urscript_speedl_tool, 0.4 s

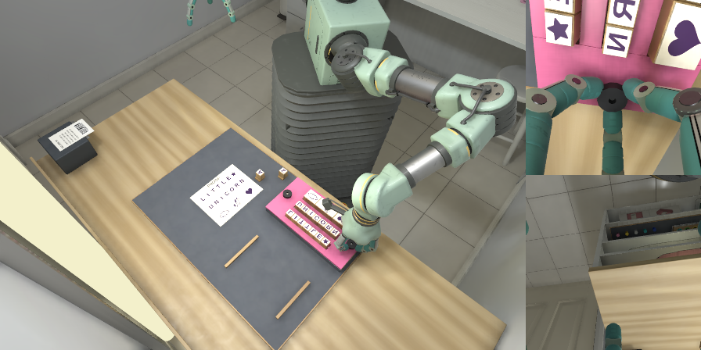R -181 646 1111, 0 100 0, 13 0 -99, 142, tips 0 -82 147, 71 41 147, -71 41 147. L 220 831 364, 0 100 0, 7 0 100, 20, tips 0 18 146, 16 -9 146, -15 -9 146. Base. Camera 882, -1 82 57, 100 1 0

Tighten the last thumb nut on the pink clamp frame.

speedl(in_tool([0.000, 0.000, 0.000, 0.00, 0.00, 0.00]), a=5) # right
rq_move(0) # right
set_thumb([0.000, 0.000, 0.000]) # right
set_index([0.000, 0.000, 0.000]) # right
set_middle([0.000, 0.000, 0.000]) # right
speedl(in_tool([0.000, -0.001, -0.002, 0.00, 0.01, 0.55]), a=5) # left
rq_move(246) # left
set_thumb([0.000, 0.000, 0.000]) # left
set_index([0.000, 0.000, 0.000]) # left
set_middle([0.000, 0.000, 0.000]) # left
set_base([0.000, 0.000, 0.000])
